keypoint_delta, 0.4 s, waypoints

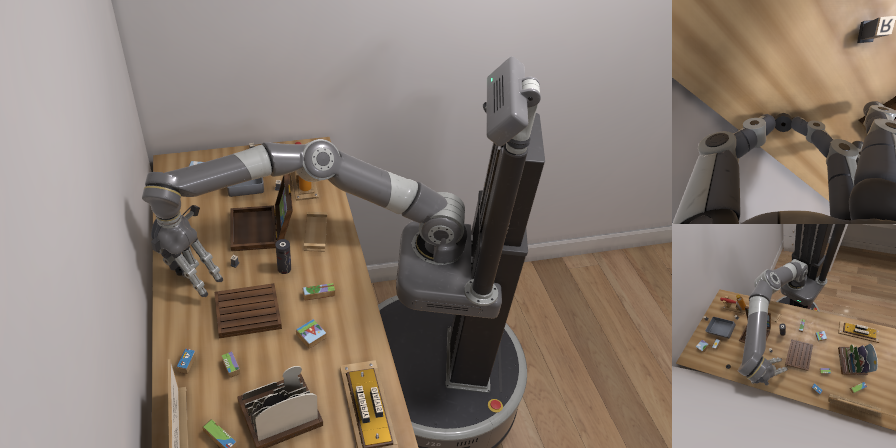R -405 1396 1234, 0 100 0, 83 0 -56, 20, tips 0 -24 176, 30 109 169, 0 20 178, -30 110 168. Base. Camera 1433, 1 71 71, 100 -1 0

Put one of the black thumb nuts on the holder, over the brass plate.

R507440494504500490479501507t500505498i500491505m500492497r500494503 B500500500
